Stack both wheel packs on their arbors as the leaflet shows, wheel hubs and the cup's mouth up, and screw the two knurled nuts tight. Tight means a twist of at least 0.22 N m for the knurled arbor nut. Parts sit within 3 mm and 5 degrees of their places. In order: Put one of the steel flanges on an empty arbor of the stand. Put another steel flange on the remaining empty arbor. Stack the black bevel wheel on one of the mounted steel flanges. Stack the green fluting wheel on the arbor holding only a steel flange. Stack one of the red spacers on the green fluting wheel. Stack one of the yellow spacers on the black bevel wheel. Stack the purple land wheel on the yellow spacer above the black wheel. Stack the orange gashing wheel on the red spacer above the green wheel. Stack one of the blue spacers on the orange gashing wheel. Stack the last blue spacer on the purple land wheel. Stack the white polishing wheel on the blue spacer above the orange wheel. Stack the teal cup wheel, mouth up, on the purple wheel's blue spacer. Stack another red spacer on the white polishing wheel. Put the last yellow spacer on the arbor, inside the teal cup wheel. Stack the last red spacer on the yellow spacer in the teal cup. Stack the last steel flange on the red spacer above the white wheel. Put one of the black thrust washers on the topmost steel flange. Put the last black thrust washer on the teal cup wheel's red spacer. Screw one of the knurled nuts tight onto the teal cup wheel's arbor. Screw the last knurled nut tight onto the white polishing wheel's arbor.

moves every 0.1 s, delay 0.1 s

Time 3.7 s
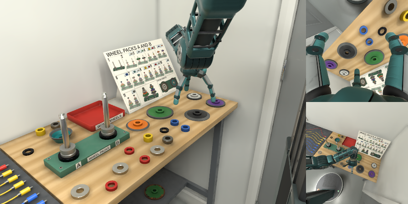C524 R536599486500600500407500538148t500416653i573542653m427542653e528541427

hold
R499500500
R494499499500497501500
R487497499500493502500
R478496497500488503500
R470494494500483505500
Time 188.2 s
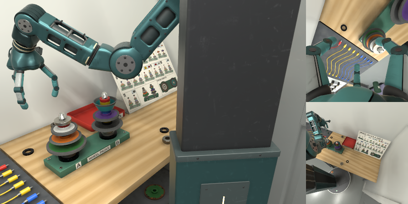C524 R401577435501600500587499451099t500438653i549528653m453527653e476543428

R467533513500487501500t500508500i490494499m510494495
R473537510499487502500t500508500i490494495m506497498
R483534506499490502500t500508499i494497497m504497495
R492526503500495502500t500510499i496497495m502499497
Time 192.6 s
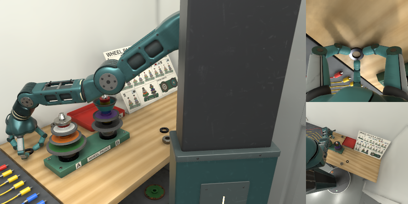C524 R386634440500600500595500470033t500473636i520512636m480512636e467560432

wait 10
R500499500
R500494500e500493500
R500486500e500484500
R499477500e500478500
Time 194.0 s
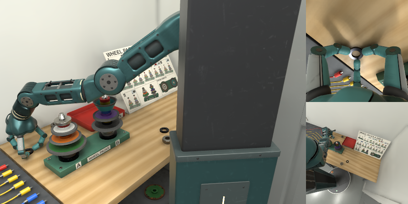C524 R387632440501600500595499470032t500473636i520511636m480511637e467558432

R500471500t500504498i494497497m507497496e502480500
R501472500e502481500
R501476500t500505497i493497496m508496495e501479500
R501478500i492496496m509496495e500477500
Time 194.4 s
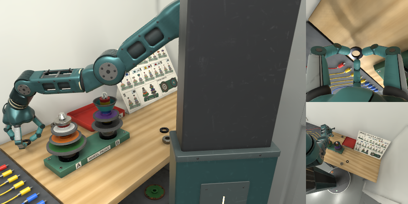C524 R386621440500600500595500470032t500473636i520511636m480511637e468549432

R500478500e499476500
R500478500t500507497i491495495m510495494e499476500
R500477500i490495494m511494493e500477500
R500478500t500508496i489495493e500477500
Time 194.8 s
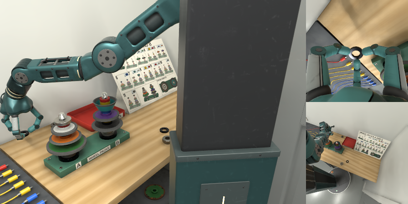C524 R386612440500600500595500470032t500473636i519511637m480511637e468540432

R500483500i488494493m512494492e498475500
R500491500e498483500
hold
hold
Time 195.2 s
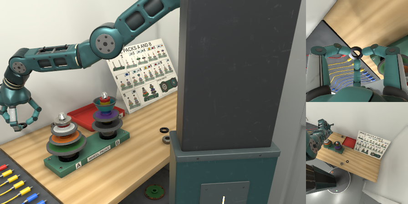C524 R386606440500600500595500470032t500473636i519511637m480511637e467533432

R500500500
hold
R501499500
R501492500
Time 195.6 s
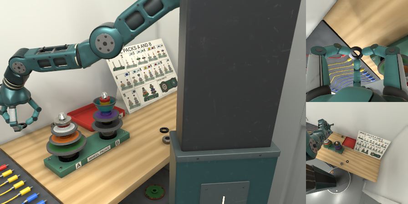C524 R386607440500600500595500470032t500473636i519511637m480511637e467533432

R501484500
R505472498
R512463495500499500500
R518460492
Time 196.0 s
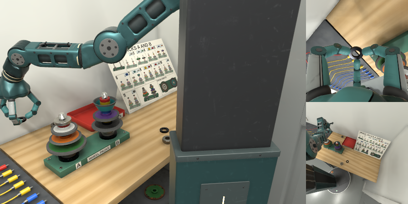C524 R389597439500600500596500471032t500473636i519511637m480511637e472539431

R522465490
R530472487
R537479485500501499500
R545486483
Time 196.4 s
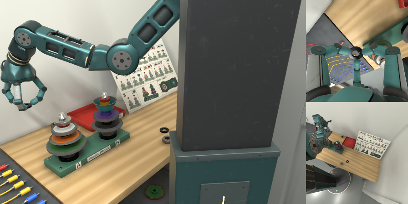C524 R400584435499600500596501471032t500473636i519511637m480511637e480547429

R551492482
R552497482
R549501483
R539504487
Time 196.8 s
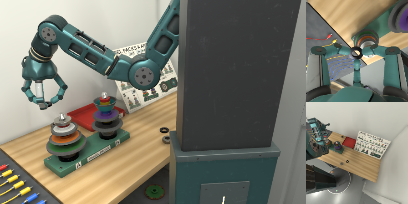C524 R420582428499600500595501470032t500473636i519511637m480511637e495557426

R527506491
R514505495
hold
hold
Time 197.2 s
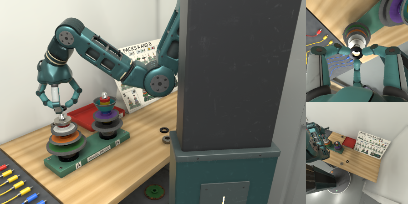C524 R428584426500600500595500470032t500473636i519511637m480511637e502560426

hold
R501505499
R503511499
R503515499
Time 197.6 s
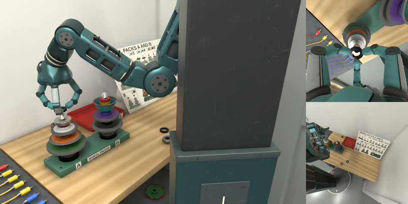C524 R428586426500600500595500470032t500473636i519511637m480511637e503560426

R502515499
R500513500
R500510500
R501506500
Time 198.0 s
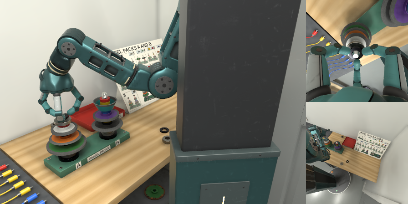C524 R429591426500600500595500470032t500473636i519511637m480511637e505561426

hold
hold
hold
R500499499t500504498i494497497m506497497
R500498499t500500501i499500500m501500500
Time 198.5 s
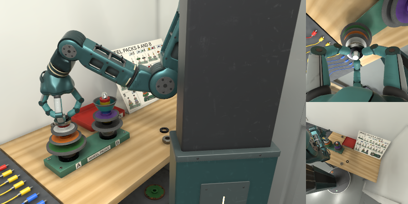C524 R429592426500600500595500470032t500473636i519511637m480511637e505561426

R501491500t500499500i501500500m499500500
R502483501t500498500i502501500m498501500
R508478507500504500500t500497499i503502500m497502500
R516478514500509500500t500493501i509505500m492505500
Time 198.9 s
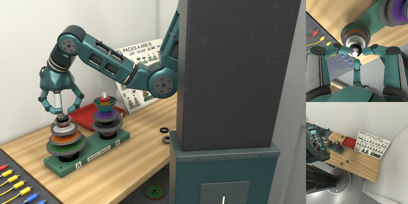C524 R430586426500600500595500469035t500471637i521512637m479512637e504561426

R527479522500515500500t500491507i512507508m488507508
R534479526500519500500t500491510i512507510m489507510
R538481529500520500500
R539483530500520499500t500496504
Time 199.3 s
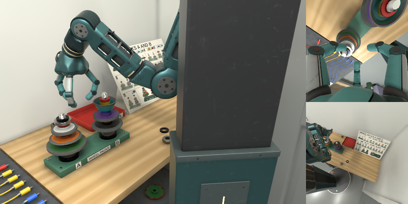C524 R442578437499600500585501447062t500461646i534520646m466520646e509562428

R540488529500521499500t500497502
R540491529501521499500t500501500
R541498528501520499500t500501499
R542503527500520499500
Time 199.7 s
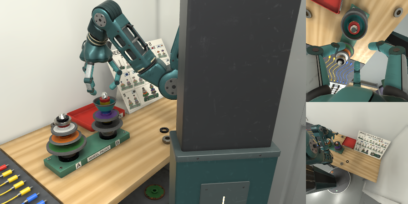C524 R458574449499600500566501425063t500460647i535520647m466520647e516564431

R542510525500521499500
R540515523500521499500
R538520520501521499500
R536522518501520499500
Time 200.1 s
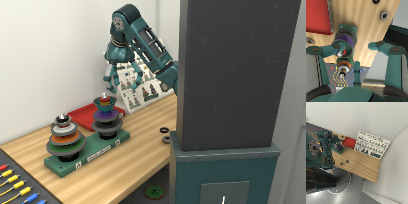C524 R474580458499600499541500409063t500460646i535520647m466520647e529566430

R535524517501520499500
R534526517500520499500
R534529517500521500500
R534532517501521500500
